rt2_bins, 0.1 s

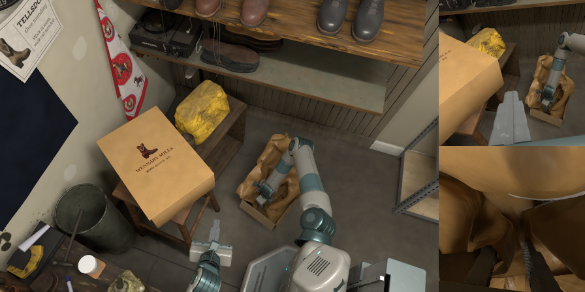R 289 -503 98, 0 0 -100, -50 -87 0, 40. L 425 -84 897, 18 -79 -58, -98 -22 -1, 0. Camera 290 192 2000, 18 -46 -87, -94 -34 -2

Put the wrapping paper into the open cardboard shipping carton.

0 128 128 141 128 128 128 175 128 128 128 128 128 128 255
